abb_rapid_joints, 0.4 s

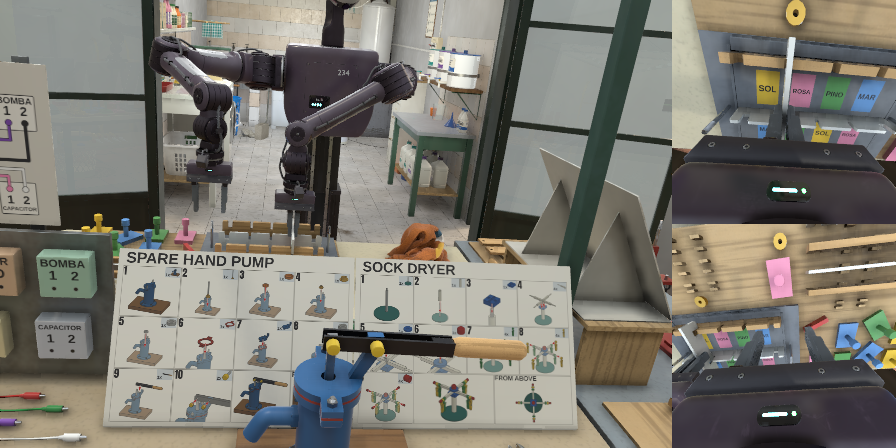R joints 105 57 -117 97 -75 6 -51, 484 -325 194, 0 0 -100, 1 -100 0, 59. L joints 96 -12 -122 84 -57 9 7, 391 -102 101, 0 0 -100, 0 -100 0, 5. Torso joints 834. Base. Camera 1864 -144 664, -94 10 -34, 8 99 8
T_ROB_R: MoveAbsJ [104.8,57.3,-116.6,97.4,-75.1,6.0,-51.3], vmax, fine, tool0;
T_ROB_R: g_MoveTo 58.9;
T_ROB_L: MoveAbsJ [96.1,-12.2,-122.3,83.8,-57.0,9.0,7.3], vmax, fine, tool0;
T_ROB_L: g_MoveTo 5.2;
Set_torso [834.1];
Set_base [0.0,0.0,0.0];

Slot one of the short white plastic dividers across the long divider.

T_ROB_R: MoveAbsJ [104.9,57.3,-116.6,97.4,-75.1,6.0,-51.3], vmax, fine, tool0;
T_ROB_L: MoveAbsJ [92.1,-12.7,-122.9,80.7,-57.2,6.7,5.2], vmax, fine, tool0;
T_ROB_L: g_MoveTo 0.0;
Set_torso [833.3];
Set_base [-0.1,0.0,0.0];
